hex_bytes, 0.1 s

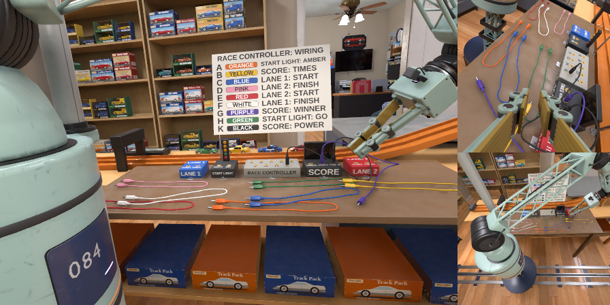R 352 195 722, -71 70 8, -9 -21 97, 20. Base. Camera 303, -2 25 97, 100 7 0

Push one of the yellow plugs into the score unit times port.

79E7EE8457B18AF8F7E23800800800
